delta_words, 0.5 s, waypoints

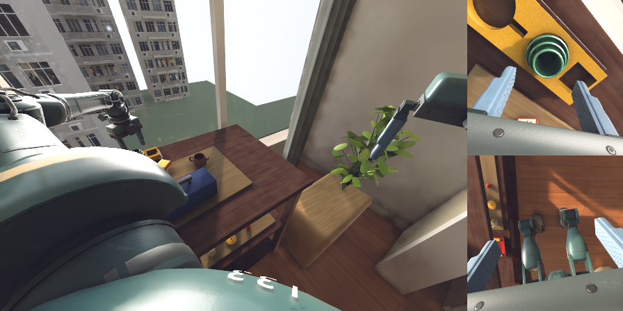R 291 162 170, 0 100 0, 73 0 -68, 110. L -431 399 553, 0 100 0, 44 -1 90, 66. Base. Head 43 39. Camera 495, 0 63 78, 100 0 0

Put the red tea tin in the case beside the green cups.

R right 0 L right 117 up 9 near 62 ccw 9 B500500500
